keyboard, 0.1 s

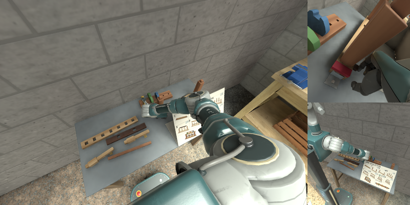R 45 827 435, -2 100 4, 89 0 45, 17, tips 15 24 124, 14 70 126, 7 44 74, -10 41 66, -21 39 59. Base. Head -27 56. Camera 866, 0 83 56, 100 0 0

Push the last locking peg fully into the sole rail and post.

> x1
